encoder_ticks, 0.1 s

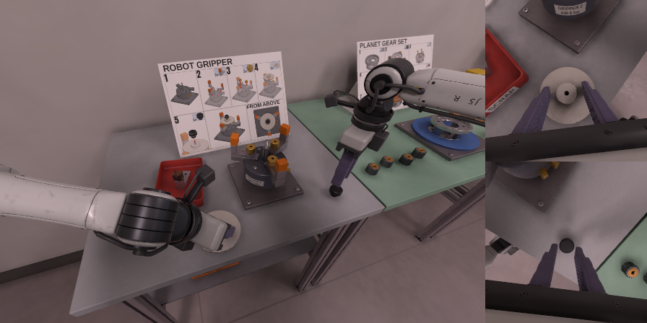R joints 98 46 -100 88 -84 86 -3, 517 -270 74, 0 0 -100, 69 -72 0, 33. L joints 85 36 -103 131 -133 72 76, 411 53 24, 45 -23 -86, -46 -89 0, 60. Torso joints 360. Head -1 43. Camera 153 -2 475, 73 -1 -68, -2 -100 0
3162,2574,908,3048,1088,3023,2013,33,3017,2460,880,3543,535,2867,2914,60,360,2035,2537

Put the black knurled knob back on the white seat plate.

3149,2580,907,3047,1079,3012,1945,33,3017,2459,880,3542,535,2867,2914,60,360,2033,2537
